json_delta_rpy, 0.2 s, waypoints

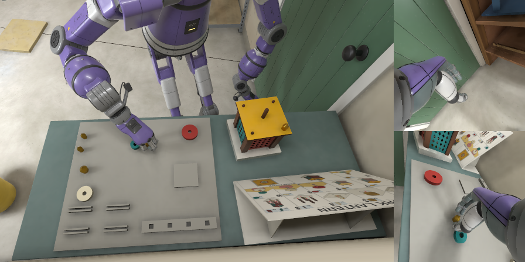R 312 -299 851, -1 0 -100, 88 47 -1, 29, tips 15 25 124, 23 69 126, 7 69 125, -10 40 66. L 168 302 471, -6 -6 -100, -64 -77 8, 40, tips 15 -19 124, 21 -74 125, 4 -74 125, -12 -75 122. Base. Camera 682 -299 1572, -41 22 -89, 43 90 2

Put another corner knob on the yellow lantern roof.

{"right": {"position": {"x": 0.2, "y": -0.4, "z": -8.8}, "rotation": {"roll": -0.1, "pitch": -0.2, "yaw": 0.0}, "thumb": {"thumb_x": 0.1, "thumb_y": 0.7, "thumb_z": 0.0}, "index": {"index_x": -0.2, "index_y": -0.4, "index_z": 0.0}, "middle": {"middle_x": 0.0, "middle_y": 0.1, "middle_z": 0.0}, "ring": {"ring_x": 0.0, "ring_y": 0.0, "ring_z": -0.2}}, "left": {"position": {"x": -0.1, "y": 0.1, "z": 0.0}, "thumb": {"thumb_x": 0.1, "thumb_y": 0.3, "thumb_z": 0.0}, "middle": {"middle_x": 0.0, "middle_y": -0.3, "middle_z": 0.2}, "ring": {"ring_x": 0.0, "ring_y": 0.1, "ring_z": 0.0}}}
